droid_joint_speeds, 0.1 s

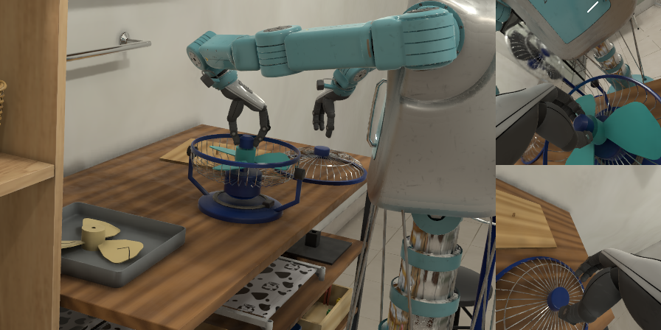R joints 59 89 -89 123 -152 71 -68, 356 -487 120, 0 0 -100, 57 -82 0, 60, tips 15 9 124, 21 84 125, 4 84 125. L joints 82 -14 -87 30 112 -96 -112, 447 -62 169, 0 0 -100, 91 41 0, 26, tips 15 -26 124, 21 -68 125, 4 -66 126. Torso joints 340. Base. Camera -67 1688 642, 27 -92 -28, -95 -30 9

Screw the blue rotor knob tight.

[0.00, 0.00, 0.00, 0.00, 0.00, 0.00, 0.00, 0.38, 0.000, 0.000, 0.000, 0.000, 0.000, 0.000, 0.000, 0.000, 0.000, 0.00, 0.01, 0.00, 0.02, 0.00, 0.00, 0.01, 0.89, 0.009, 0.023, 0.001, -0.002, -0.019, 0.003, 0.007, -0.011, 0.001, 0.000, 0.000, 0.000, 0.00]
